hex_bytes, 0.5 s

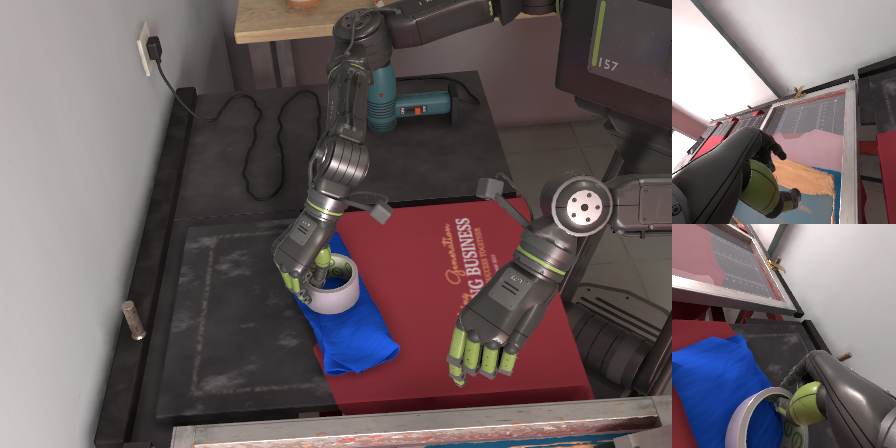R -115 896 842, 0 100 1, -74 1 -67, 0, tips 15 39 124, 16 56 125, 7 45 63, -10 43 56, -22 42 51. L 107 744 570, -10 99 -9, 74 14 65, 28, tips 15 -17 124, 15 -77 125, 6 -44 74, -10 -41 66, -21 -39 60. Camera 946, -6 66 74, 100 8 0

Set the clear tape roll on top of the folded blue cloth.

7FF80885C800800800FED800800800800800800800800800800800800800800800800800800800800800B50800800800800800800800800800800800800800800800
